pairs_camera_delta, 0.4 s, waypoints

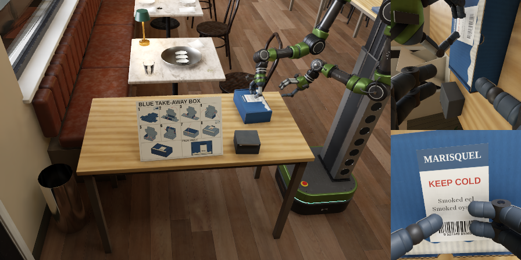R 350 -201 1928, -18 79 59, -19 -61 77, 26, tips 0 -22 130, 12 21 131, -12 21 131. L 505 -226 1866, -92 38 9, 34 67 66, 44, tips 0 31 145, 12 -30 147, -12 -30 147. Base. Camera 1173, 3 -76 -65

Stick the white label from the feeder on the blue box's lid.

R: position x=+20 y=+11 z=+15 rotation rx=+0.0 ry=+0.0 rz=+0.0 grip=+1 thumb thumb_x=+0 thumb_y=+0 thumb_z=-1 index index_x=+0 index_y=+0 index_z=+0 middle middle_x=+0 middle_y=+0 middle_z=+0 | L: position x=+1 y=+0 z=+0 rotation rx=+0.0 ry=+0.0 rz=+0.1 grip=+1 thumb thumb_x=+0 thumb_y=+0 thumb_z=+0 index index_x=+0 index_y=+1 index_z=+0 middle middle_x=+0 middle_y=+1 middle_z=+0 | base forward=+0 left=+0 turn_left=+0.0
